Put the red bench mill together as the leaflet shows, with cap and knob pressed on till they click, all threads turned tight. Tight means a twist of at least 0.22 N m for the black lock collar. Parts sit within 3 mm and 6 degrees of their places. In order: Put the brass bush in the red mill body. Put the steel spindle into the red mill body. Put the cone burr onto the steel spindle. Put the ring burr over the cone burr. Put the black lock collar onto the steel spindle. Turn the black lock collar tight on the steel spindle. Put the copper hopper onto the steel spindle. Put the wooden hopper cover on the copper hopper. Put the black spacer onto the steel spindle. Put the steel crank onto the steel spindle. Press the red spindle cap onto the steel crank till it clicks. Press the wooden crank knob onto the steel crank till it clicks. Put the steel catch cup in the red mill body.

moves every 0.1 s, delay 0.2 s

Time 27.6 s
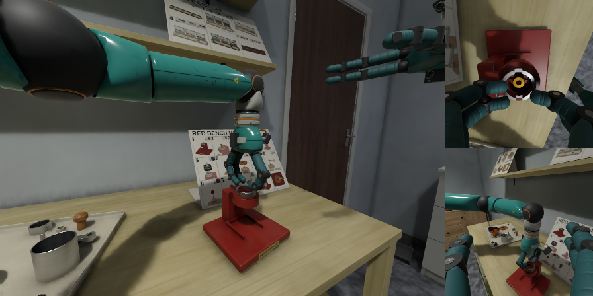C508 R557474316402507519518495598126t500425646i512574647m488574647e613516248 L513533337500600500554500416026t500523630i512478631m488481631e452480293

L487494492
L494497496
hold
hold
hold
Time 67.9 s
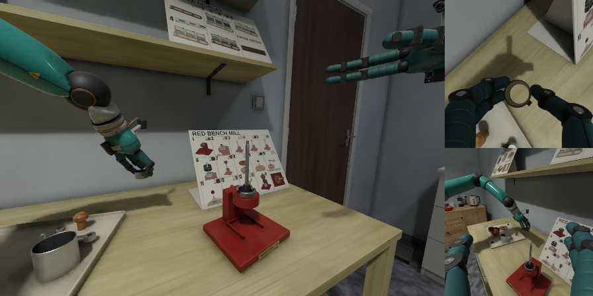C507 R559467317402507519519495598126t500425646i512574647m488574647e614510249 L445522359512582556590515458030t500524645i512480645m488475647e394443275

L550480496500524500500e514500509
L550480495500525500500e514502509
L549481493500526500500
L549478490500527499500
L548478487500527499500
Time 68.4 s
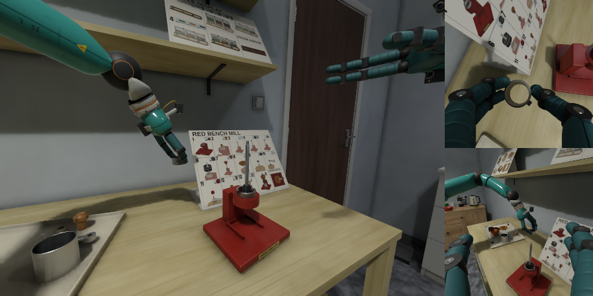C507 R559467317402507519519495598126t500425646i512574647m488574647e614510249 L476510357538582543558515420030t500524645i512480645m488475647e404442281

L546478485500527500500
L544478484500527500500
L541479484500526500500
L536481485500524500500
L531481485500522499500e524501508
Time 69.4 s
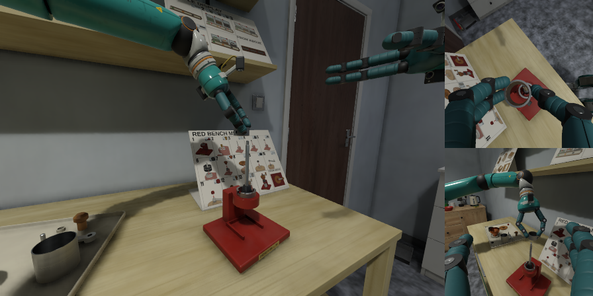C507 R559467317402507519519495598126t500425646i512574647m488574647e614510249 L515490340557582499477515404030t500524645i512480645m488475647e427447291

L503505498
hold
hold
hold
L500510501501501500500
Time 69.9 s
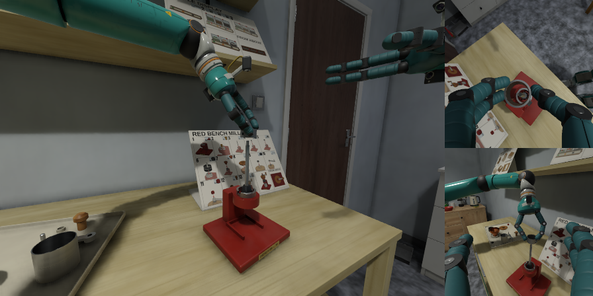C507 R559467317402507519519495598126t500425646i512574647m488574647e614510248 L517492339557582496472515405030t500524645i512480645m488475647e429449291

L500520501502501501500
L500526500
L499525499
L499527499
L500526500
L500526500e500511502
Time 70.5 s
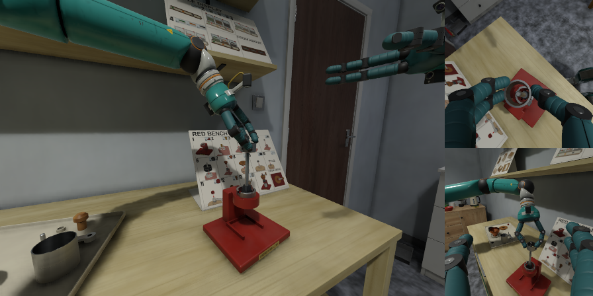C507 R559467317402507519519495598126t500425646i512574647m488574647e614510248 L517503339556582497471516406030t500524645i512480645m488475647e428455292

L500527500e500510502
L500526499
L500524499
L500518500
L500514500
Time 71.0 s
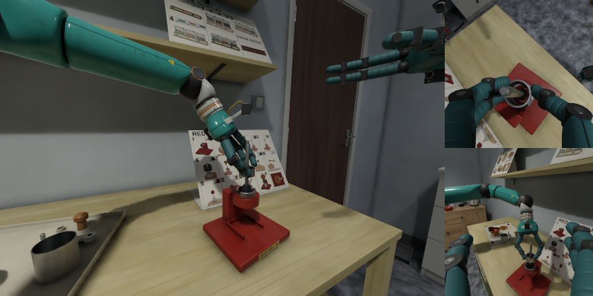C507 R559467317402507519519495598126t500425646i512574647m488574647e614510249 L517518339556582497471516406030t500524645i512480645m488475647e428461294

L500507500
hold
hold
hold
L500501500
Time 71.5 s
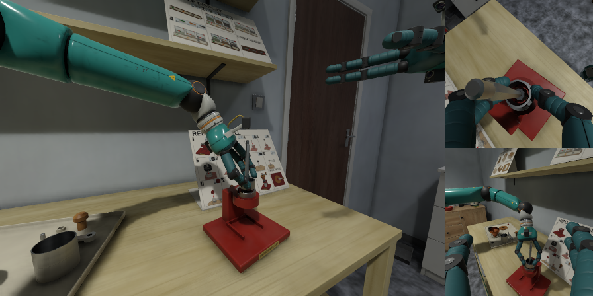C507 R559467317402507519519495598126t500425646i512574647m488574647e614510249 L517523339556582497471516406030t500524645i512480645m488475647e428464294

L499503501
L499505501499499500500
L500505500
L500505500500500500500
L500506500
L500506500
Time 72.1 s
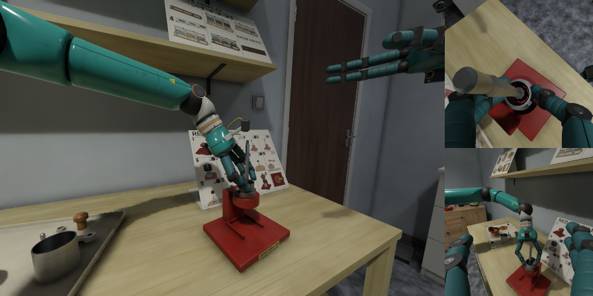C507 R559467317402507519519495598126t500425646i512574647m488574647e614510249 L517525339556582497472516405030t500524645i512480645m488475647e428465294

L500506500
L500500500
hold
hold
hold
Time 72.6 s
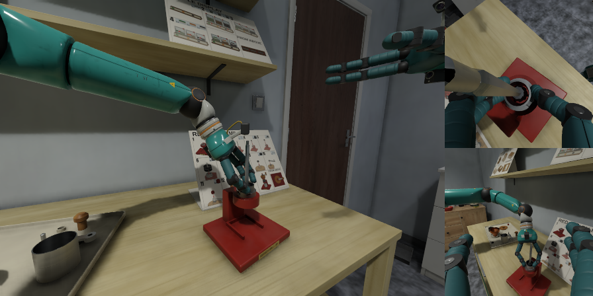C507 R559467317402507519519495598126t500425646i512574647m488574647e614510249 L517526339556582497472516405030t500524645i512480645m488474647e428466294

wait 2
Lt500498500m500505499
Lt500499500m500501500
Lt500501500i500498500m500498500
Lt500503500i500497500m500497500
Lt500505500i500495500m500496500
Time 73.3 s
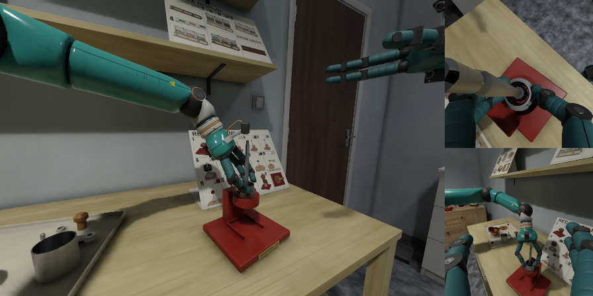C507 R559467317402507519519495598126t500425646i512574647m488574647e614510249 L517526339556582497472516405030t500524645i512480645m488474647e428465294

hold
Lm500499500
hold
L499496501
L496488502
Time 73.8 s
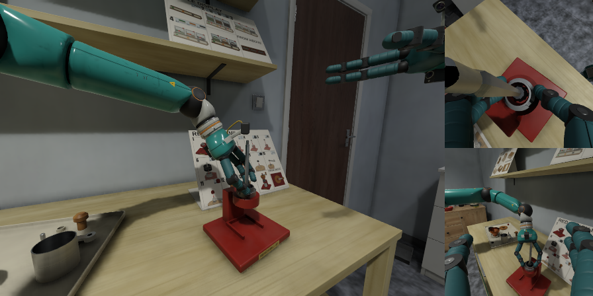C507 R559467317402507519519495598126t500425646i512574647m488574647e614510249 L517526339556583497472516405040t500529645i512475645m488470647e428465294

L490483504i500498501
L484483507t500501500i500497501
L482486508i500497501
L483490507
L489495505i500498500
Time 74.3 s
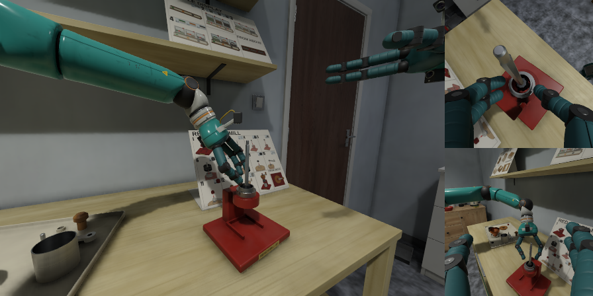C507 R559467317402507519519494598126t500425646i512574647m488574647e614510249 L511518342556582497472516405041t500530645i512472646m488470647e424462293

hold
L499500500
hold
hold
L491497496500497501500t500509500i500492500m500492500
L479494491500495501500t500514500i500487500m500487500
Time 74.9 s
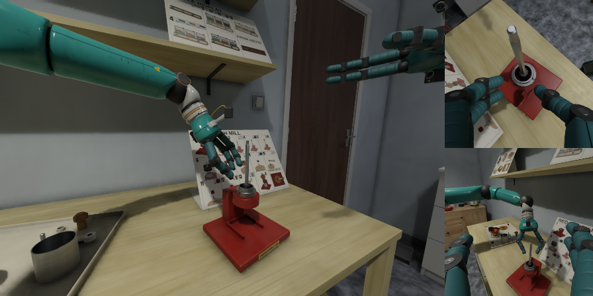C507 R559467317402507519519495598126t500425646i512574647m488574647e614510249 L508517343557582497472516405043t500530645i512471646m488470647e422462292

L465497485499492501500
L454505479498489502500e453486479
L448508477498487502500e450485473
L448508476498487502500e453488469
L447508476498486502500e456490466
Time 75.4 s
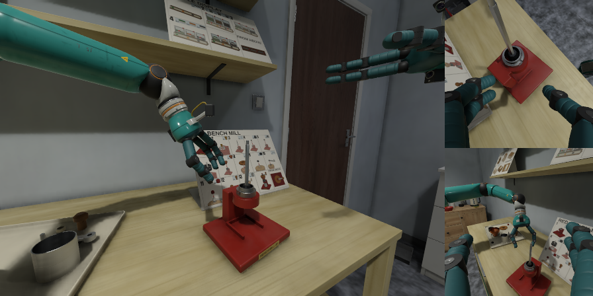C507 R559467317402507519519495598126t500425646i512574647m488574647e614510249 L491517336554584504486514402068t500543645i512459646m488458647e401455283

L447509476498486502500e459492464
L448510476498487501500e463494462
L448509477498487501500e467493460
L447508477498487502500
L447510476497487502500
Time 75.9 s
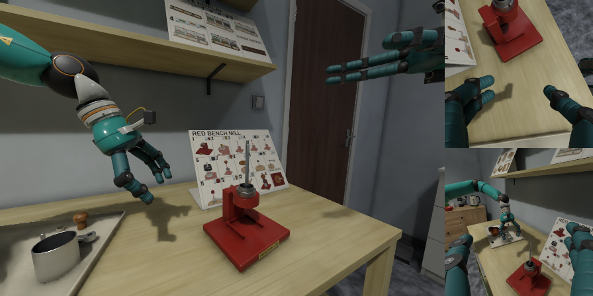C508 R558473317402507519518495598126t500425646i512574647m488574647e613516248 L460529322549585516512511401069t500544645i512458646m488458647e378457261

L447508477497487501500
L447509477497487501500
L448509476497487502500
L448509476497486501500
L448509477498486501500
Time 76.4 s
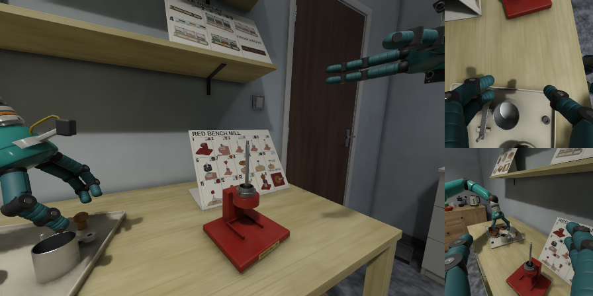C507 R559467317402507519519495598126t500425646i512574647m488574647e614510249 L432527310542587523536507407069t500544645i512458646m488458647e366449237

L448509478498487501500
L447509477497487501500
L448509477497487501500e499497464
L448509477497487500500
L449509478497487500500
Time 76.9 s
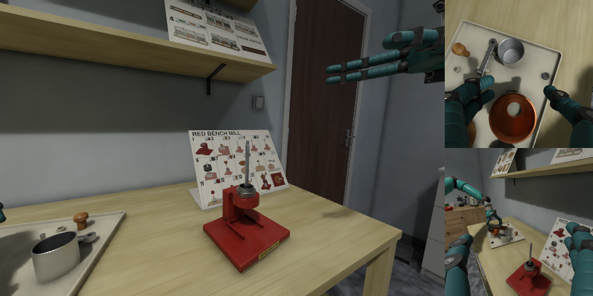C507 R559467317402507519519495598126t500425646i512574647m488574647e614510249 L402532297534589529559504419069t500544645i512458646m488458647e364446214

L452510479497487500500
L458512481498489500500
L467515486499491500500
L476519490499494501500
L486520494499497501500
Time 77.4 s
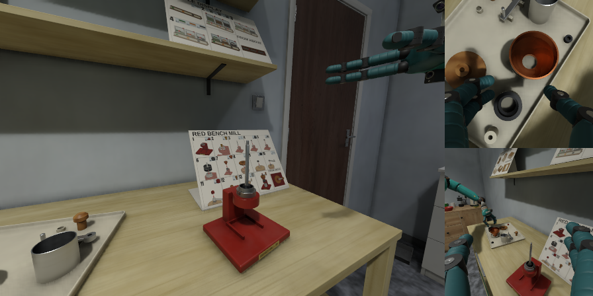C507 R559467317402507519519495598126t500425646i512574647m488574647e614510249 L376538286528590533576500435069t500544645i512458646m488458647e365445204

L495518498
L499510500
hold
hold
hold
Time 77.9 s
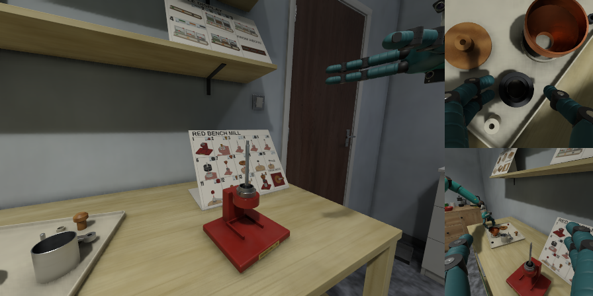C507 R559467317402507519519495598126t500425646i512574647m488574647e614510249 L371546284526591533578500438069t500544645i512458646m488458647e364446207

L500502501
L499504501
L498505501
L499505500
L500506500
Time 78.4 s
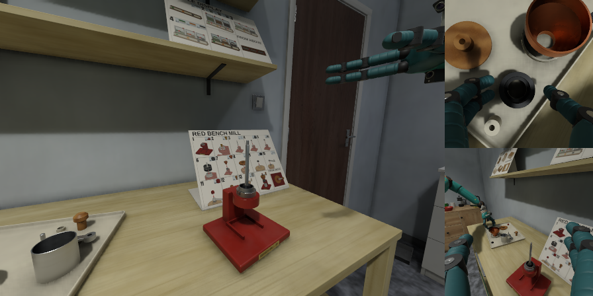C507 R559467317402507519519495598126t500425646i512574647m488574647e614510249 L371548284526591533578500438069t500544645i512458646m488458647e364447209

L500506500
L499505500
L500505500
L500505500
L500505500
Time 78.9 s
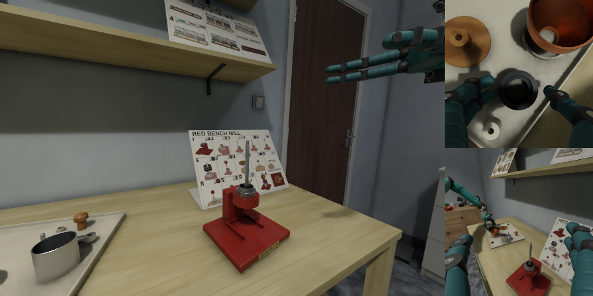C507 R559467317402507519519495598126t500425646i512574647m488574647e614510249 L371551284526591533578500438069t500544645i512458646m488458647e363447211

L500506500
L500506500
hold
hold
hold
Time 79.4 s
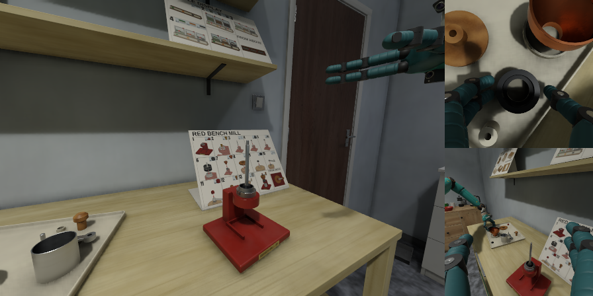C507 R559467317402507519519495598126t500425646i512574647m488574647e614510249 L371553284526591533578500438069t500544645i512458646m488458647e363448213

Lt500491500i500508500m500508500
Lt500488500i500512500m500512500
Lt500492500i500507500m500507500
Lt500495499i500504499m500504499
Lt500489498i500507499m500508498
Lt500483496i500513498m500513497
Lt500483496i500513498m500513498
Lt500482496i500514498m500515498
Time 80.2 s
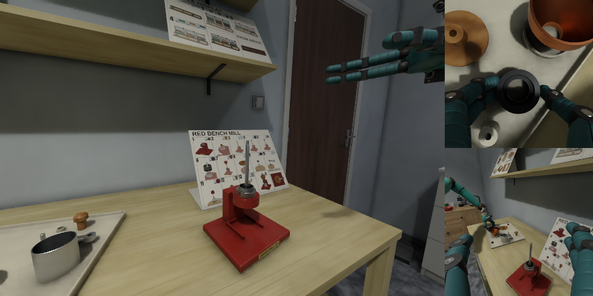C507 R559467317402507519519495598126t500425646i512574647m488574647e614510249 L371553284526591533578500438051t500534645i512467646m488466646e363448213

hold
hold
L500491500i500514497
L502482501500499499500
L506471502e503495480
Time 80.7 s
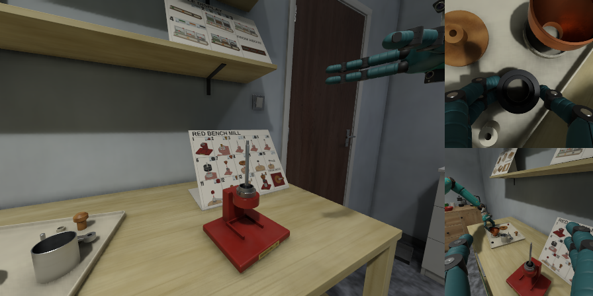C507 R559467317402507519519495598126t500425646i512574647m488574647e614510249 L371552284526591533578500438050t500534645i512467646m488466647e363447211

L510463504500499500500e504495477
L514456506500498500500e505493478
L518450508500497500500e505492481
L520449509500497500500e505493485
L521450509499497500500e504495489
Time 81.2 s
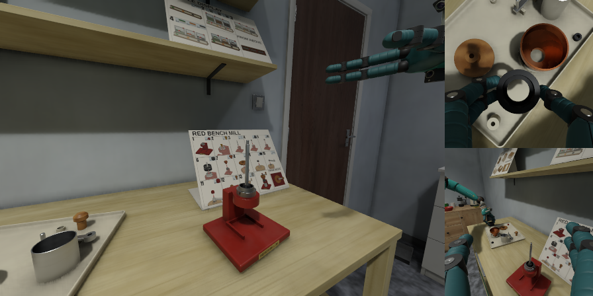C508 R557473316402507519518494598126t500425646i512574647m488574647e613516248 L376537285525591535581500441050t500534645i512467646m488466647e365450198

L521450509499497500500e503497493
L521449510500497500500
L521449510500496499500
L524451510500496499500
L528454512500496500500
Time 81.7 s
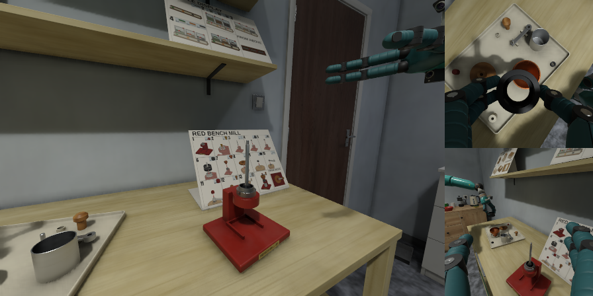C507 R559467317402507519519495598126t500425646i512574647m488574647e614510249 L388502291522591535584500447050t500534645i512467646m488466647e367441197

L532457514500496500500
L535461515500495500500
L538463517500494500500
L541465517500493500500
L542466517500493500500
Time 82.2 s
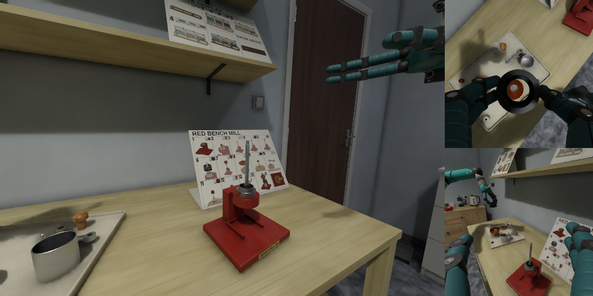C507 R559467317402507519519495598126t500425646i512574647m488574647e614510249 L407479299519591537589500454050t500534645i512467646m488466647e366441211

L544469518501493500500
L545474519501493500500e512501560
L548481519500493500500e519497560
L551487520500492500500
L552494520500491500500
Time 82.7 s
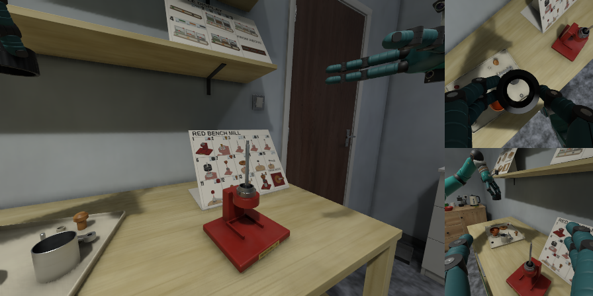C507 R559467317402507519519495598126t500425646i512574647m488574647e614510249 L431463308514591540594500467050t500534645i512467646m488466647e371441242

L552499520501491500500
L553502519501492500500
L553505519501492499500
L552509519501492499500
L551513518501492500500e545496531
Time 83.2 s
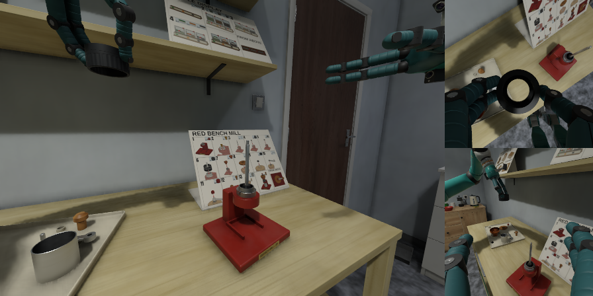C507 R559467317402507519519495598126t500425646i512574647m488574647e614510249 L460463319507591541598500483050t500534645i512467646m488466647e392439270

L551516518500492500500e546497527
L550517517500492500500
L550521517501492500500
L549520517501493500500
L546521515501493499500
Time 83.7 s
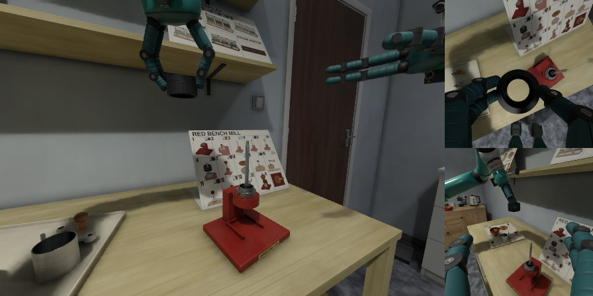C507 R559467317402507519519495598126t500425646i512574647m488574647e614510249 L488472329500591542600500498050t500534645i512467646m488466647e418439286

L543521514501494499500
L538520513501494500500
L533518511501495500500
L527518509500496499500
L522516507500497499500
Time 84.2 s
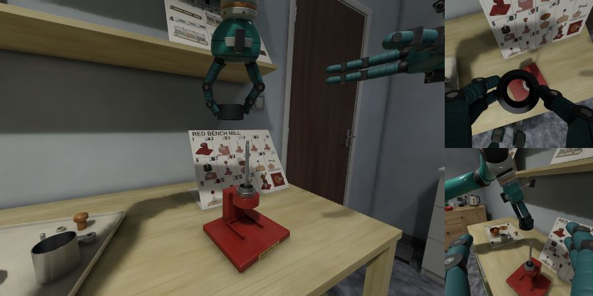C507 R559467317402507519519495598126t500425646i512574647m488574647e614510249 L509482336496591542600500510050t500534645i512467646m488466647e439442291

L514516505501498500500
L508514503501499500500
L503508501
hold
hold
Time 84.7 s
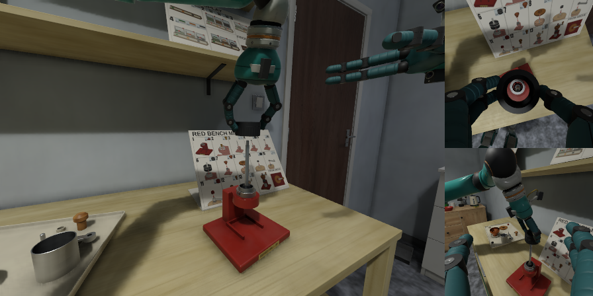C507 R559467317402507519519495598126t500425646i512574647m488574647e614510249 L517490340494591542599500514050t500534645i512467646m488466647e451447292

L499509499499500498500
L498518499498500496500
L498523500
L499525500499500499500
L501527499
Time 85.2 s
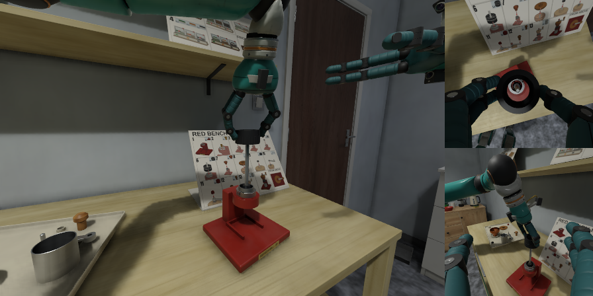C507 R559467317402507519519495598126t500425646i512574647m488574647e614510249 L517497340497592540599497514050t500534645i512467646m488466647e448451293

L501527499
L500526499
L500526500
L500526500
L500524500
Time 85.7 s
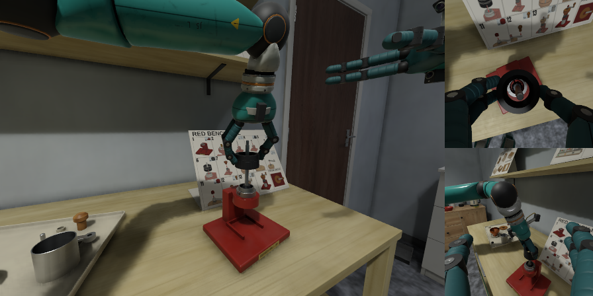C507 R559467317402507519519495598126t500425646i512574647m488574647e614510249 L517512339497592540599497514050t500534645i512467646m488466647e447458294

L500520499
L500514499
L500507500
L500502500
hold
